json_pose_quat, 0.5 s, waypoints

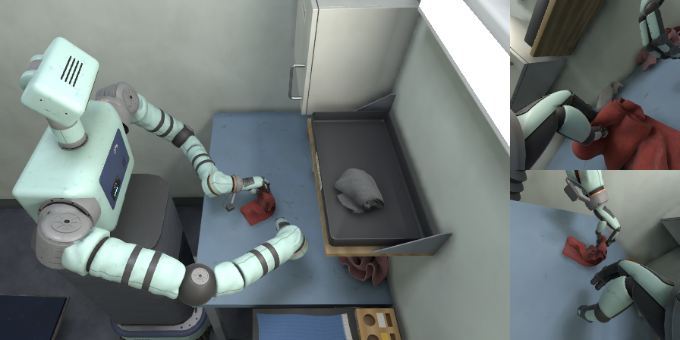R 547 -45 63, 0 8 -100, -7 99 8, 40, tips 12 13 104, 17 66 105, 4 66 105. L 502 131 69, 49 16 -86, -82 -26 -51, 4, tips 13 -26 105, 18 -43 106, 3 -42 107. Base. Camera 488 -590 1072, -2 63 -77, 100 0 -2
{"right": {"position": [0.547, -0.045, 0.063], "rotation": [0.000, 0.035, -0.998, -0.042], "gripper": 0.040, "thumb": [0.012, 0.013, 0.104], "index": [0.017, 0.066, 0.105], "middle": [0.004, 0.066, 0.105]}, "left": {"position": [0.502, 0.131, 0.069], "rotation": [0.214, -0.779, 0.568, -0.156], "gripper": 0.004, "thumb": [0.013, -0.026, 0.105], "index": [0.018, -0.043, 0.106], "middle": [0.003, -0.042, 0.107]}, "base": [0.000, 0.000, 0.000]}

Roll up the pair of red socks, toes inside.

{"right": {"position": [0.548, -0.044, 0.062], "thumb": [0.012, 0.014, 0.104]}, "left": {"position": [0.477, 0.121, 0.074], "rotation": [0.284, -0.778, 0.528, -0.191], "gripper": 0.001, "thumb": [0.018, -0.064, 0.084], "index": [0.015, -0.016, 0.091], "middle": [0.005, -0.026, 0.097]}}
